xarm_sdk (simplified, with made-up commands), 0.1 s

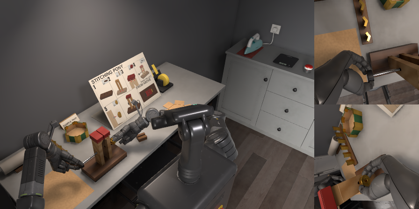R 481 -79 104, -6 100 -1, 63 4 -78, 23, tips 16 26 124, 23 64 125, 7 66 126, -10 43 56, -22 42 51. L 473 116 104, -62 -55 -56, -60 -12 79, 23, tips 15 -26 124, 24 -65 126, 6 -63 125, -10 -43 56, -22 -42 51. Base. Camera -267 414 1000, 54 -57 -61, -73 -69 0
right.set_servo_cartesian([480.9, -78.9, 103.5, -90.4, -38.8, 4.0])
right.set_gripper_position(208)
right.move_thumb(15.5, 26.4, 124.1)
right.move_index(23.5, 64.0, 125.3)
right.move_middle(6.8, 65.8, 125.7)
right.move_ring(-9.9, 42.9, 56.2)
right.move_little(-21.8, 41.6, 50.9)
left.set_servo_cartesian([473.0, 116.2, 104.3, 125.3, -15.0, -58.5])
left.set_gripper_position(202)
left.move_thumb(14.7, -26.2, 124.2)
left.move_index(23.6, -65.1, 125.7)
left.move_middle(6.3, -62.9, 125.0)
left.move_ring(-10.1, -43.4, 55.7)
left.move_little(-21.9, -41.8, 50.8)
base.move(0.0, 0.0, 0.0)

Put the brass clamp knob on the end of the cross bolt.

right.set_servo_cartesian([480.9, -78.9, 103.7, -90.4, -38.8, 4.0])
right.set_gripper_position(76)
right.move_thumb(18.0, 49.8, 116.3)
right.move_index(22.0, 52.6, 122.2)
right.move_middle(5.8, 54.0, 120.9)
right.move_ring(-10.0, 43.2, 56.1)
right.move_little(-21.1, 40.7, 51.5)
left.set_servo_cartesian([473.4, 113.6, 106.2, 125.3, -15.0, -58.5])
left.set_gripper_position(69)
left.move_thumb(17.8, -47.9, 117.4)
left.move_index(21.0, -48.1, 119.8)
left.move_middle(6.3, -56.8, 122.1)
left.move_ring(-10.3, -43.6, 55.5)
left.move_little(-21.2, -40.9, 51.7)
base.move(0.0, -0.2, 0.0)
